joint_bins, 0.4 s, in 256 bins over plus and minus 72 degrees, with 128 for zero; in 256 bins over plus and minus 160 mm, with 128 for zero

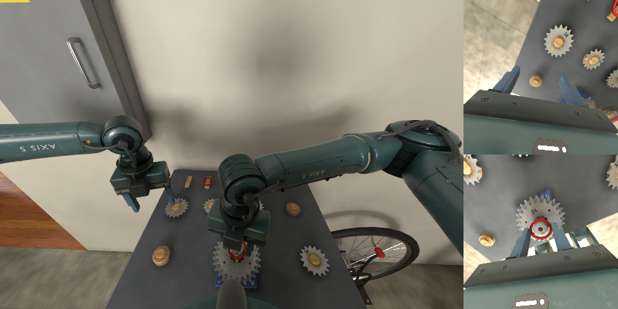R joints 93 19 -93 123 -89 86 -59, 295 -13 99, 0 0 -100, -29 -96 0, 43. L joints 109 53 -109 119 -81 82 -103, 393 208 122, 0 0 -100, 23 -97 0, 80. Torso joints 416. Base. Head 0 35. Camera 117 0 480, 81 0 -58, 0 -100 0

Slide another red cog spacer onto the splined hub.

126 128 125 128 124 126 128 67 121 103 129 94 131 125 118 131 128 128 128 128 128 128
